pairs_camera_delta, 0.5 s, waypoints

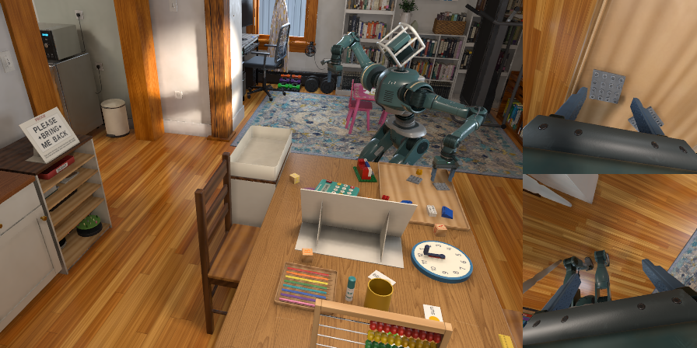R 471 -597 2509, -1 87 49, -34 -47 82, 110. L 917 24 1956, -1 87 50, -100 -1 1, 78. Base. Camera 1768, 1 -87 -49

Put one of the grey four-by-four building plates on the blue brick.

R: position x=+0 y=+0 z=+0 | L: position x=+8 y=+9 z=+3 rotation rx=-0.1 ry=+0.1 rz=+0.0 | base forward=+0 left=+0 turn_left=+0.0
